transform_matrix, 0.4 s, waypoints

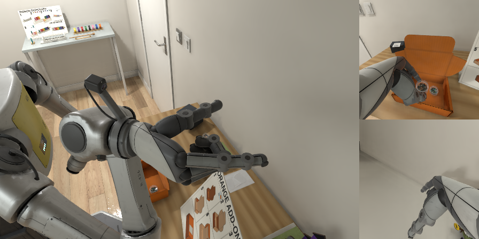R 514 -506 691, 99 -10 12, -10 -100 -1, 74, tips 9 -10 133, 16 112 134, 6 47 81, -11 43 71. L 392 -73 119, 27 -47 -84, -87 -50 0, 20, tips 14 -24 134, 17 -71 135, 7 -49 67, -11 -46 60. Base. Camera 364 -690 908, 27 70 -66, 92 -39 -4
right matrix: -0.124 -0.096 0.988 0.514 -0.003 -0.995 -0.097 -0.506 0.992 -0.015 0.124 0.691; gripper: 0.074; thumb: 0.009 -0.010 0.133; index: 0.016 0.112 0.134; middle: 0.006 0.047 0.081; ring: -0.011 0.043 0.071
left matrix: 0.419 -0.867 0.269 0.392 -0.727 -0.498 -0.472 -0.073 0.544 0.003 -0.839 0.119; gripper: 0.020; thumb: 0.014 -0.024 0.134; index: 0.017 -0.071 0.135; middle: 0.007 -0.049 0.067; ring: -0.011 -0.046 0.060
base: 0.000 0.000 0.000

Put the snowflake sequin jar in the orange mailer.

right matrix: -0.126 -0.096 0.987 0.514 -0.001 -0.995 -0.097 -0.506 0.992 -0.013 0.125 0.691; middle: 0.007 0.047 0.081
left matrix: 0.419 -0.867 0.269 0.439 -0.727 -0.498 -0.472 -0.071 0.543 0.003 -0.839 0.080; gripper: 0.005; thumb: 0.014 -0.039 0.130; index: 0.018 -0.058 0.132; middle: 0.007 -0.048 0.068; ring: -0.011 -0.045 0.061
